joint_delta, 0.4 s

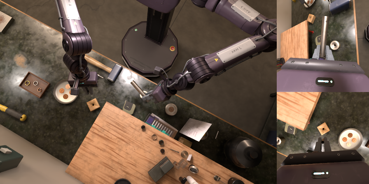R joints 119 9 -120 70 -57 25 -53, 649 -15 114, 29 18 -94, 50 -87 -1, 8. L joints 123 72 -120 114 -46 13 -148, 544 219 107, 45 -49 -75, -82 11 -56, 18. Torso joints 677. Camera 682 252 949, -16 -9 -98, -48 87 0

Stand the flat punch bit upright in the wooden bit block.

R499486491480493511488492 L500502500500501501500482
